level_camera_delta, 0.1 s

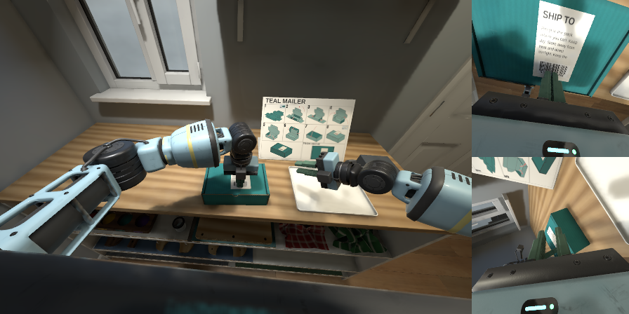R 230 412 388, -64 47 61, 35 88 -32, 20. L 16 471 361, 0 100 0, 100 0 -2, 2. Base. Head 5 43. Camera 563, 0 68 73, 100 0 0

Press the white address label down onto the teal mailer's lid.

R500498500500500500540 L486461501500500499540 B500500500
